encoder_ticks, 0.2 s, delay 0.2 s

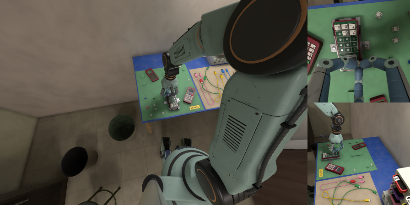R joints -20 20 114 -4 46 -46, 353 137 40, -16 -5 -99, 35 93 -10, 7, tips 0 -12 132, 11 6 133, -9 5 133. Torso joints 217. Base. Camera 35 213 619, 41 2 -91, 5 -100 0
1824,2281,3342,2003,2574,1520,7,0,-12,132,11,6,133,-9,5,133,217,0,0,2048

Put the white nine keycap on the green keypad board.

1819,2216,3468,1885,2545,1269,0,0,-8,130,4,3,128,-3,2,129,217,0,0,2048
